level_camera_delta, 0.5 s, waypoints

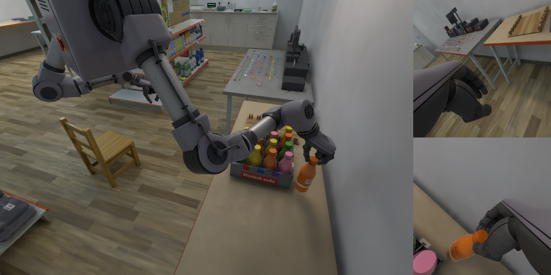R 372 510 507, 0 100 0, 99 0 -15, 21, tips 15 28 124, 22 64 125, 5 65 125, -12 41 58, -27 39 53. L -316 531 1024, 11 99 -5, -77 5 -63, 20, tips 15 -29 124, 22 -64 125, 5 -65 125, -11 -41 66, -27 -38 60. Base. Camera 1496, -1 62 78, 100 2 0

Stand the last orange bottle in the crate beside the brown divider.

R487367525500490500485t504531488i499485494m500484493r500502498l500502498 L501500500500500500501t500500500i500499500m500500500r500500500l500500500 B500500500
